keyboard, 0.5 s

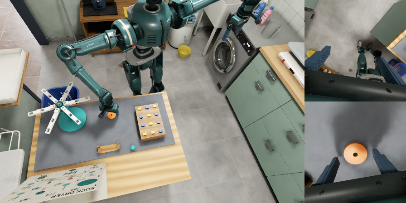R -206 1028 467, 0 100 0, -99 0 15, 77. L 511 608 809, 0 100 0, -80 0 -60, 110. Base. Camera 1070, 6 87 49, 100 -7 0

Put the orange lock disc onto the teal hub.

R> f17
